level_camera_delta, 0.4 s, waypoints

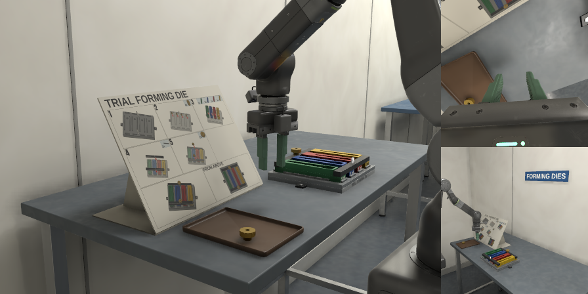R 116 249 1003, 1 100 0, 84 -1 55, 42. Base. Camera 358, 0 21 98, 100 0 0

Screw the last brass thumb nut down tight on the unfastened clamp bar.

R456524368499446501500 B500500500
